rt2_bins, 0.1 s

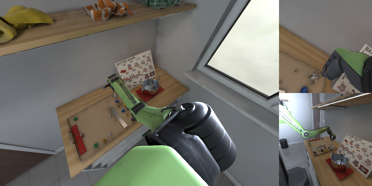R 665 -215 138, 0 0 -100, 99 -16 0, 0, tips 15 35 124, 16 54 125, 6 44 71, -10 40 63. Base. Head -41 53. Camera 107 -49 776, 46 -40 -80, -65 -76 0

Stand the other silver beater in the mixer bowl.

0 128 128 128 128 128 128 255 128 128 128 128 128 128 128 128 128 128 128 127 128 128 128 128 128
